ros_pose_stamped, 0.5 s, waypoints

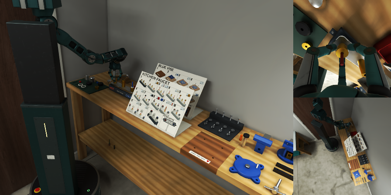R 401 -367 95, 0 1 -100, -54 -84 0, 35, tips 0 -26 152, 22 13 152, -22 13 152. Base. Camera -1285 -526 791, 89 -6 -45, -4 -100 5
pose: {position: {x: 0.4008, y: -0.3665, z: 0.0946}, orientation: {x: -0.960, y: 0.280, z: 0.001, w: 0.003}}
gripper: {position: 0.0347}
thumb: {thumb_x: 0.0000, thumb_y: -0.0256, thumb_z: 0.1521}
index: {index_x: 0.0220, index_y: 0.0127, index_z: 0.1520}
middle: {middle_x: -0.0224, middle_y: 0.0129, middle_z: 0.1523}
base: {forward: 0.0000, left: 0.0000, turn_left: 0.000}

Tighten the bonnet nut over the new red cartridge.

pose: {position: {x: 0.4002, y: -0.3675, z: 0.0948}, orientation: {x: -0.738, y: 0.675, z: 0.001, w: -0.001}}
gripper: {position: 0.0149}
thumb: {thumb_x: 0.0000, thumb_y: -0.0166, thumb_z: 0.1487}
index: {index_x: 0.0113, index_y: 0.0066, index_z: 0.1471}
middle: {middle_x: -0.0087, middle_y: 0.0054, middle_z: 0.1461}
